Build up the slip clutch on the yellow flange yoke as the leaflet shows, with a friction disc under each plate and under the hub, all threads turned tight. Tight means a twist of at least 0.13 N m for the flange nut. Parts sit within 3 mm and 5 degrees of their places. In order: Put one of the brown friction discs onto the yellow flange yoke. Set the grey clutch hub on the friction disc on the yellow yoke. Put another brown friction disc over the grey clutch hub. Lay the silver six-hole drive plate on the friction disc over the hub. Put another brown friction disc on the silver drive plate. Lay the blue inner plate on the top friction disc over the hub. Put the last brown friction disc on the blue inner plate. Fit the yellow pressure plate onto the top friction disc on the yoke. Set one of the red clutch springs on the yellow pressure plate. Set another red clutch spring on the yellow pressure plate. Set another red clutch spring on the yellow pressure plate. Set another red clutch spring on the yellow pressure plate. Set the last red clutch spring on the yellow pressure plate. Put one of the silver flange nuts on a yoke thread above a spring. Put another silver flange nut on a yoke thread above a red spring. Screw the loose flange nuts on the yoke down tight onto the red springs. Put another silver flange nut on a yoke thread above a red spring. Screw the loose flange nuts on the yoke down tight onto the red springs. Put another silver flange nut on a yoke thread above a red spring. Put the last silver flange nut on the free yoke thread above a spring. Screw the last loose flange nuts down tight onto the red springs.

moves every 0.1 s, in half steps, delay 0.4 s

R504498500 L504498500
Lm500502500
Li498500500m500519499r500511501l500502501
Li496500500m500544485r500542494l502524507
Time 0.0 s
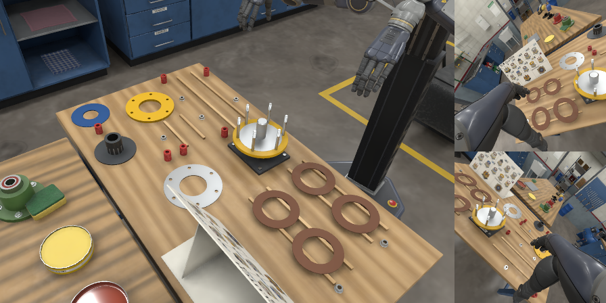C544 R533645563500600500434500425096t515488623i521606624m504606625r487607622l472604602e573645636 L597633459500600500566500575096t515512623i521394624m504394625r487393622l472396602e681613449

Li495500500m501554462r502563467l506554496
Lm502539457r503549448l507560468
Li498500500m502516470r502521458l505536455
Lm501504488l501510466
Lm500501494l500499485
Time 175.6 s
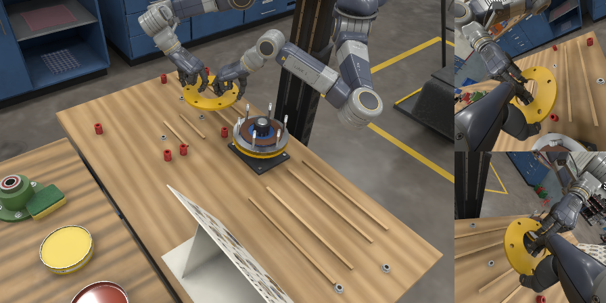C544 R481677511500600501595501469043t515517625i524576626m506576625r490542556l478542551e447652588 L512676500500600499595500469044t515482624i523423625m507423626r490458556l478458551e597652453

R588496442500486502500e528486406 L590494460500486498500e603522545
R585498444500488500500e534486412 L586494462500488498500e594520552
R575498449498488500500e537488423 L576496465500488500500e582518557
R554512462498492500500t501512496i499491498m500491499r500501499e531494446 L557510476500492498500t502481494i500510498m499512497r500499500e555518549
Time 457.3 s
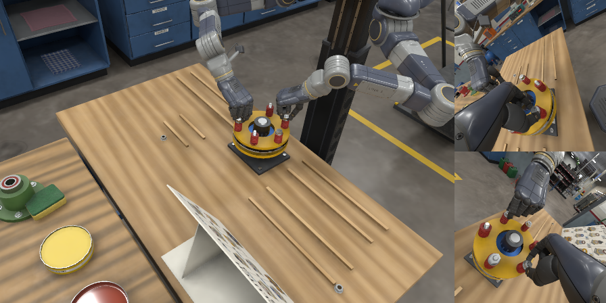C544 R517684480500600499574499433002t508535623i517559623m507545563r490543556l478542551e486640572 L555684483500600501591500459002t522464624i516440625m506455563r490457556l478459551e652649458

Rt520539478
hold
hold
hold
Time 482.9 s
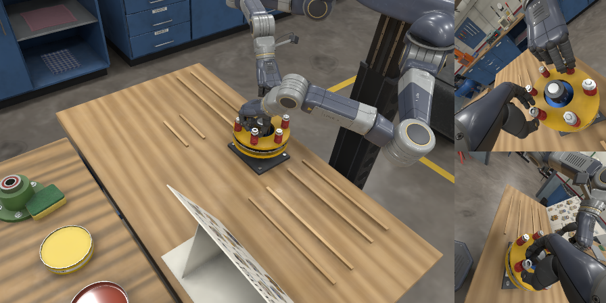C544 R543683500499600499525500403028t515525624i523568625m506568625r490541562l478540556e516634600 L529683464499600500568500426029t515475624i524431625m506431625r490459561l478460555e615647416

R513498479r500499501 L521498487i500499500r500500502l500500502e516496493
R560498500r500499501e495484484 L554500527500500500500l501500501e531508490
R582498527l501499501e500486506 L560500560r500501501l501500501e528508492
R554498555m500500501r500500501e515498543 L527500574i501508500e486500505
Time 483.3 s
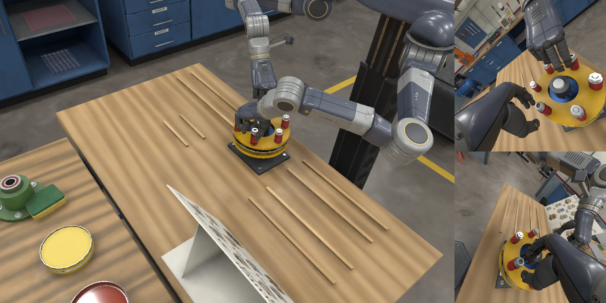C544 R538682497500600500525500403029t515525624i523569625m506569625r490541564l478540558e515635598 L526682459499600500568500426029t515475625i524431625m506431625r490459564l478460557e614647416

R504496558t509507500e526506566 L479498549i500504500l500501501e453494515
R441500524t502502500e519512543 L439500494i500501500e443490520
R417502481500500498500e500512498 L434502446e463494514
R443504448m499494498 L480504431e506502498
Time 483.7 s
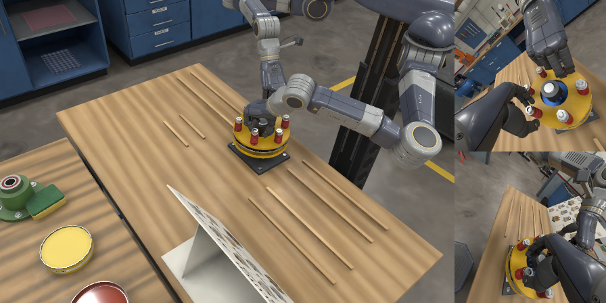C544 R548682498500600500526500403033t512521624i523569625m506569625r490540566l478539559e514632595 L533682466499600500568500426032t515475625i523429625m506428626r490460566l479460559e619647414

R498504442 L531504454t496497499e541510485
R565500478 L571498509e555514482
R590496522 L572494558e535508490
R556496557 L529500574e486500505
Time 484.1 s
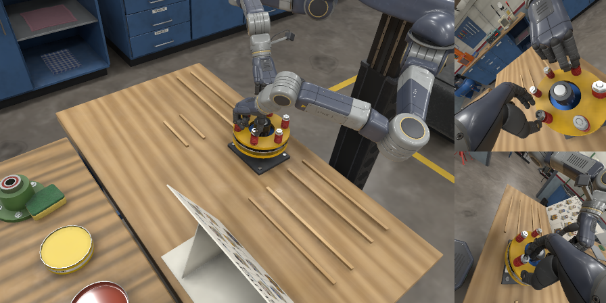C544 R538682501500600500525500403031t516525624i524572625m506570626r490540566l479539560e517634603 L524682462500600500568500426031t517477625i523431625m506430626r490460566l478461560e611646417

R504496560t509507500 L477500552e449494517
R439500524t502502500 L435500492e443490520
R415502479 L434502444e463492514
R440504444t499500500 L481504429e506500498
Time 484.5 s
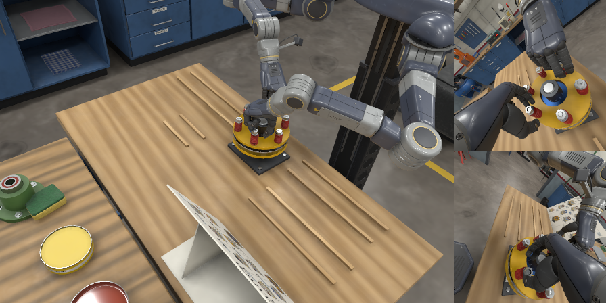C544 R548682498500600500526500403033t512521624i523570625m506569625r490540566l479539560e514631596 L534682466499600500568501426032t515476624i523430626m506428626r490460566l478461560e619648414

R500506442 L531504454
R565500478 L569498512
R590494522 L572494558
R556496559e515492541 L529500574e490498503
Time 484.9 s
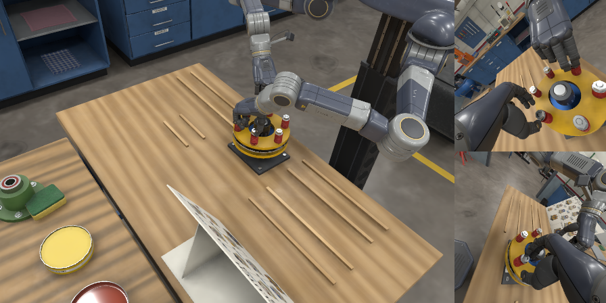C544 R538682501500600500525500403031t516525624i524572625m507570625r490540566l479539560e517633603 L524682462500600500568500426032t516477624i523431625m506430626r490460566l478461560e611646417

R504496560t511507500e524498565 L477500552
R437500522t503502500 L437498492
R414502477 L434502444
R440504446t499500500 L480504431
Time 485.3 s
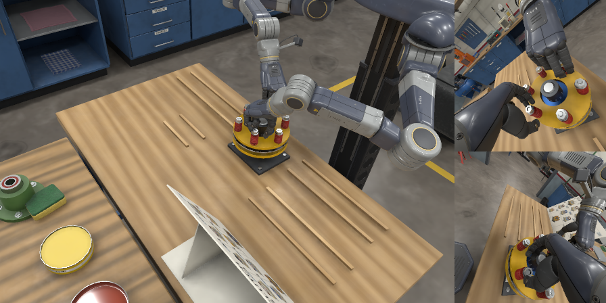C544 R549683498500600500526500403033t510521624i523570625m506569625r490540566l479539560e514632596 L534683466499600500568501426033t515476624i523430626m506427626r490460566l478461560e619648414

R500504444i499496500e476490439 L531504454e543504483
R565500478e485480459 L571498511e557506480
R590496522e498482494 L572494560e535506490
R556496557e515496541 L531500576e486502505
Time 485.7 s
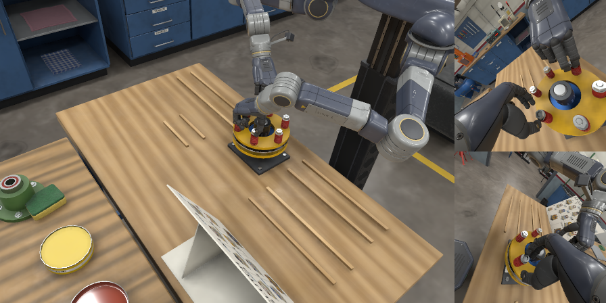C544 R538682500500600500525500403031t516525624i524572625m506570625r490540566l479539560e517633603 L524682462500600500568500426032t516477624i523431625m506430626r490460566l478461560e611647418

R502496558t510507500e524508563 L477500550e449494517
R437500522t503502500e517514541 L435500492e445490520
R415502479t501500500e500514494 L434502444
R442504446t499500500e481504453 L479504429
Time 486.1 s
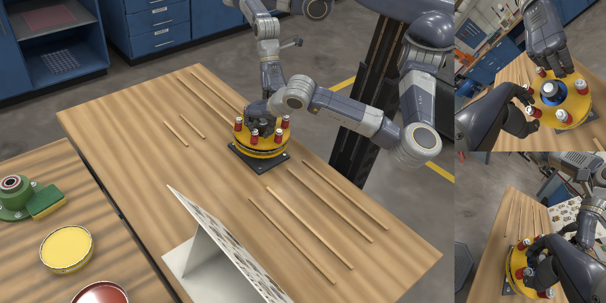C544 R549683499500600500526500403033t511521624i523569626m506569625r490540566l479539560e514630596 L534683466499600500568501426033t515476624i523429626m506428626r490460566l478461560e619648414

R500504442e476492437 L531504454
R565500478e485488461 L571500511
R588496522e498482498 L572494558
R556496559 L529500576
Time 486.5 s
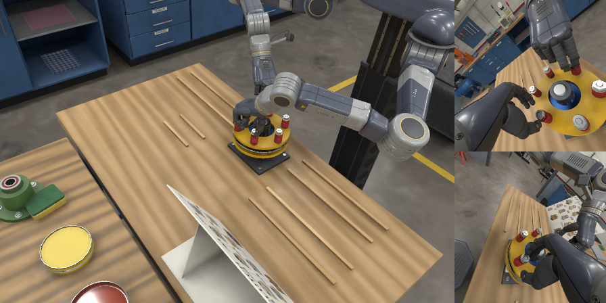C544 R538682500500600500525500403031t516524624i524572626m506570625r490540566l479539560e517632603 L524682462500600500568500426032t516477624i523431625m506430626r490460566l478461560e611646418

R504496560t511507500 L477500552
R439500522t503502500 L437500492
R416504477e498514496 L434502444
R440504446t499500500e481496455 L479502429
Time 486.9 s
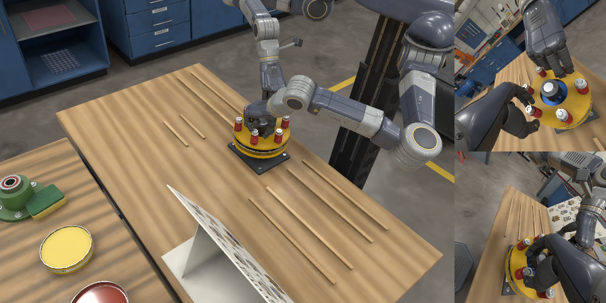C544 R548683498500600500526500403033t510521625i524569626m506569625r490540566l479539560e514629596 L534683466499600500568501426033t515476624i523429626m506427626r490460566l478461560e620648414

R498504444e476488441 L531504454
R565500478e485486459 L571500511e555508480
R590494522 L572494560e535502490
R556496557t504501500 L529498574e488498505
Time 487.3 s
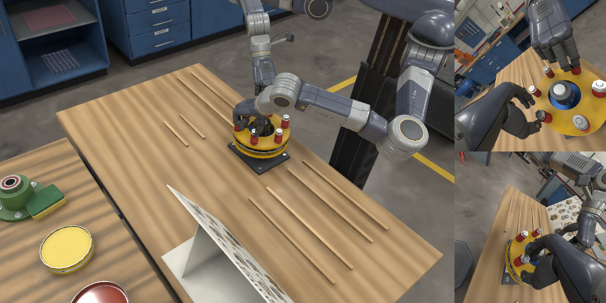C544 R541682502500600499526499403033t516525624i525573626m507572626r490540566l479539560e517632603 L525683464500600500568500426033t518479625i523431625m506430626r490460566l478461560e611647418

R504498560t510507500 L477500552e449494517
R439500522t502502500 L435500492e443490520
R421502485 L437504454e461492515
R462504472 L488504463
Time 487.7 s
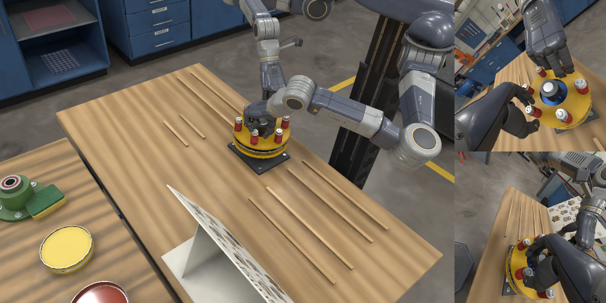C544 R549683498500600500526500403033t511521625i524569626m506569625r490540566l479539560e514628596 L534683466499600500568501426033t515476624i523430626m506428626r490460566l478461560e619648414

R517504477 L532502492t495495500
R531498490i500497499 L536498506t499499500
R518496501i500499500
R506498504 L506496506t501500500
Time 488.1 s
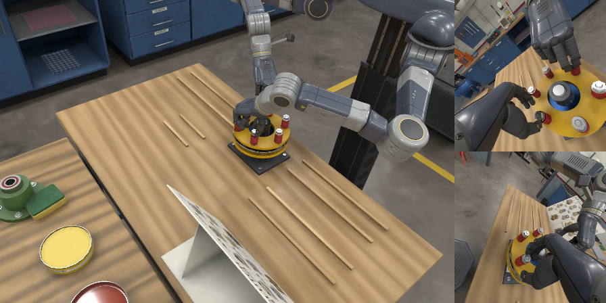C544 R541683503500600499526499403033t515524624i525573626m507573626r490540566l479539560e517631603 L525683465500600500568500426035t519480625i523431625m506430626r490460566l478461560e611647418

hold
hold
hold
R483500491 L489498483
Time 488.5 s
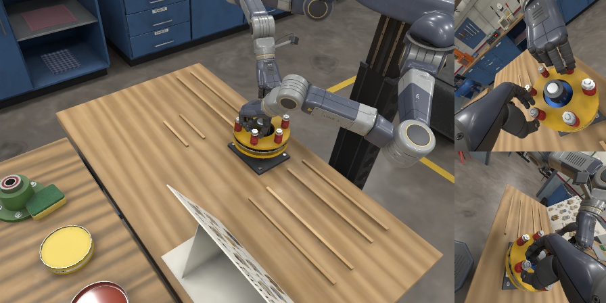C544 R544683500500600500525500403029t515524624i524569625m506569625r490540566l479539560e515630599 L529683464499600500567500426030t514476624i523431625m506430626r490460566l478461560e615648416

R467498482 L480496467500500498500
R474498476 L492498466
R502500476e490490473 L513500479
R550500495 L545498517e535504488
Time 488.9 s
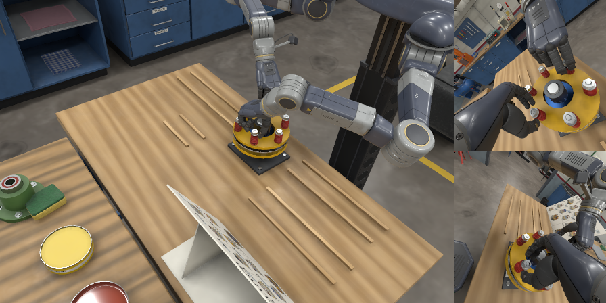C544 R543683499500600500525500403029t515524624i524569626m506569625r490540566l479539560e515630599 L528683464500600500567500426030t515476625i523431625m506430626r490460566l478461560e615648416

R583498521 L566498556e535506490
R559498550 L537500574e496502502
R518496563t511506500 L488498559i501505499e457496515
R452498533t503503500 L444498506i500501500e445492520
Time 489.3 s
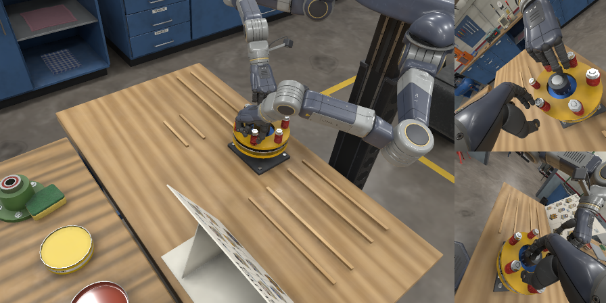C544 R540684494500600500525500403029t515524624i524569626m506569625r490540566l479539560e514630595 L528683458500600500568500427031t515476625i523430626m506430626r490460566l478461560e615648416

R415502489 L431502452e457492517
R435504450m499497500 L472504432e498498500
R486504439t499500500m499495499 L520504443t494496499e539508485
R554500470m500499500 L564500498t499499500e557512480
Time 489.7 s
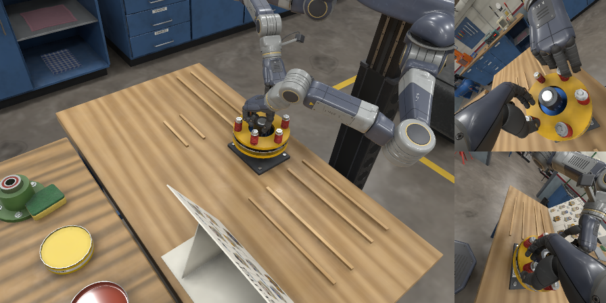C544 R547683504500600500525500403030t515524624i524569626m506569625r490540566l479539560e516628602 L530683470500600500567500426030t515476625i524431625m506430626r490460566l478461560e615648416

R591496514 L577496551e543510487
R563496552 L541498576e498504502
R518496565t512506500 L488498563i501506499e457496515
R450500531500502500500t504503500 L442500506i500501500e443492520
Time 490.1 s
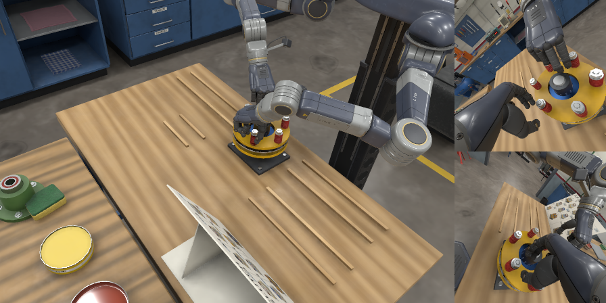C544 R539684494501600500525500403029t515525625i524569626m506569625r490540566l479539560e514629596 L527684458501600500568500427030t515476624i523431625m506430626r490460566l478461560e614647416

R413502486t501501500 L429504450e455492517
R431504450t499500500 L469504430e498496500
R486504439 L520502443t494495499
R554500470 L564500498
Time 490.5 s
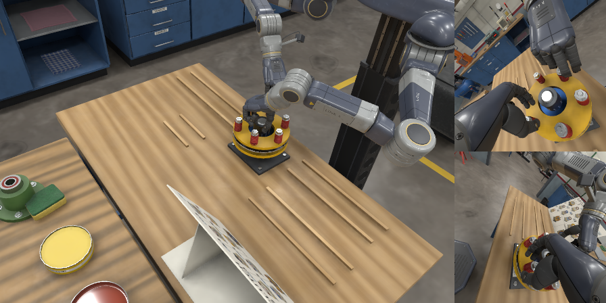C544 R548683505500600500525500403030t515524624i524569626m507569625r490540566l479539560e516627602 L531683470500600500567500426030t515476625i524431625m506430626r490460566l478461560e615648416

R591496514 L578494553t500499500
R563496550 L541498576e500502500
R518496563t511506500e524500563 L488498561i501505499e459492513
R450500531t503503500e519508549 L442498504e445490520
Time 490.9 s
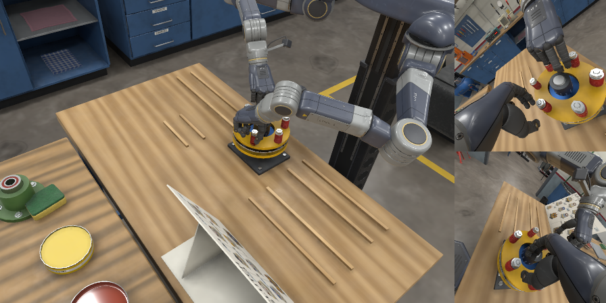C544 R539684495501600501525500403029t515525625i524569626m506569625r490540566l479539560e514629596 L527684458501600500568500426030t515476625i523431626m506430626r490460566l478461560e614647416

R413502488e502518506 L429504450e457492517
R433506450e483510461 L470506432e498498500
R486504439e476496435 L520504443t494496499e537508486
R554500470e483484453 L564498498e557512480
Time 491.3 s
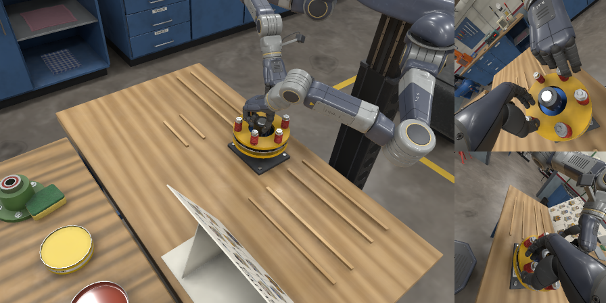C544 R548683504499600500525500403030t515524624i524569626m507570625r490540566l479539560e516627602 L531683470500600500567500426030t515475625i524431625m506430626r490460566l478461560e615648416

R591496514e495480486 L578494553e545512487
R563496552t502500500e510488531 L541498576e498504502
R518496565t511505500e524504563 L488498561i500505499e457496515
R450498531e519516549 L442500504i500501500e443490520
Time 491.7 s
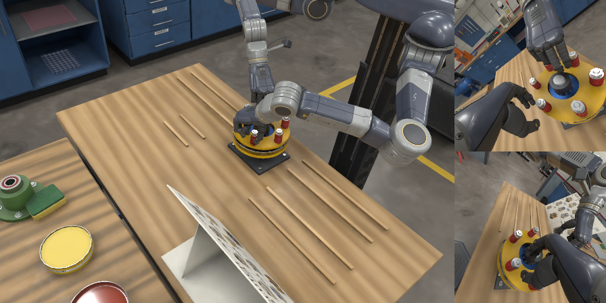C544 R539684494501600501525500403029t515525625i524569626m506569625r490540566l479539560e514628596 L527684458501600500568500427030t515476625i524431625m506431626r490460566l478461560e614648416

R413502486t500501500e502520506 L429504450e457492517
R433506450e483510461 L470504432e500500500
R486506439e476496437 L520504445e537508486
R554500468e483484451 L564500498e555512480
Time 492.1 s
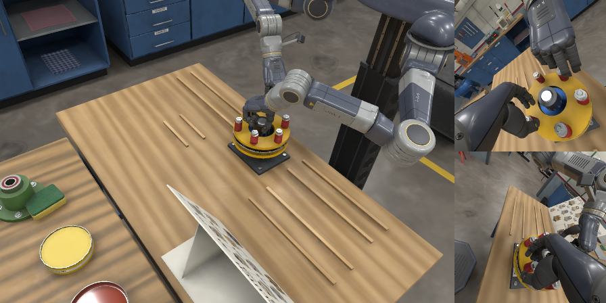C544 R548683505499600500525500403030t515524624i524569626m507570625r490540566l479539560e516625602 L531683470500600500567500426030t515475624i524431625m506430626r490460566l478461560e615648416

R591496514e495478484 L577494551e543510487
R563496552e512488531 L541498576e500504502
R518496565t512506500e524504565 L490500565t501500500i500506499e457496515
R450498533t504503500e519516549 L444500506i500501500e445492520
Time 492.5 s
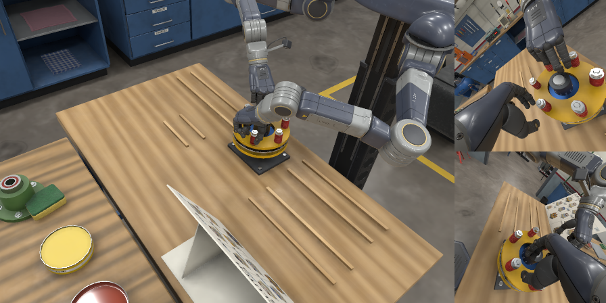C544 R539685494501600500525500403029t515525625i524569626m506569625r490540566l479539560e514628596 L527685458501600500568500427030t515476624i524431625m506430626r490460566l478461560e614648416

R415502487t501501500e502520506 L429502450e457492517
R431504448t499500500e483510461 L469504430e498498500
R486504437e476496435 L520504443t495496499e537508486
R554498468e483482451 L564500498t499499500e557512480
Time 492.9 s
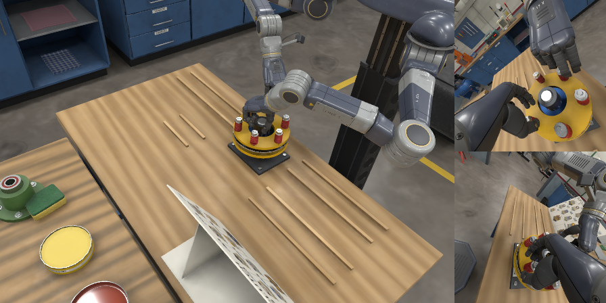C544 R548684505500600500525500403030t515524624i524569626m507569625r490540566l479539560e516625602 L531684470500600500567500426030t515476624i524431625m506430626r490460566l478461560e615648416

R591496514e497478486 L578494553e545510487
R563496552e512488531 L541498576e498504502
R518494565t511507500e524502563 L495498570i500508499e453498517
R454496537e519516549 L453500519i500503499m503502499e441494522
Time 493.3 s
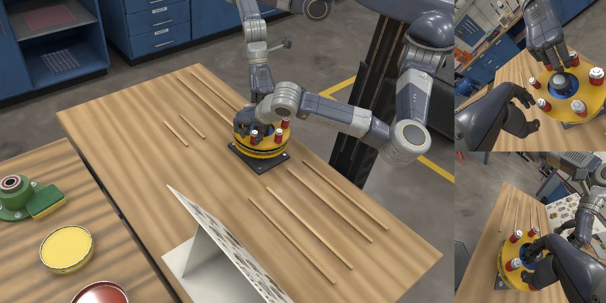C544 R539685494501600501525500403029t515525624i524569626m506569625r490540566l479539560e514627596 L527685458501600500568500426030t515476624i524431626m506430626r490460566l478461560e614648417

R417500491t501501500e503524508 L431502456e455490517
R433504448e483512461 L470504432i500499500e498496500
R484506437m499494498e476494437 L518504441t496495499
R552502469m500499500 L562500496t499498499
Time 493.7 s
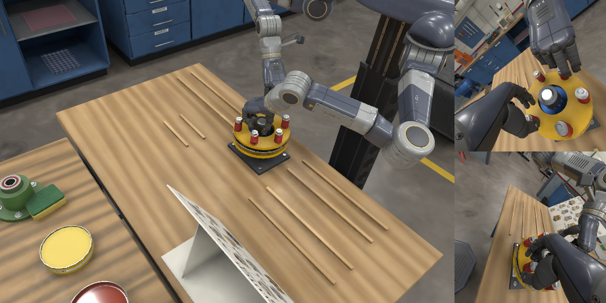C544 R547684504499600500525500403030t515524624i524569626m507570626r490540566l479539560e516623602 L530684470500600500568500426030t515476625i524431626m506430626r490460566l478461560e615649416

R591496512 L578494553
R563494552t502500500 L543498579e498502502
R518496565t510507500 L495500572t500501500i500508499m501500500e455492515
R454498537 L451498515i500503500m502502500e443490520
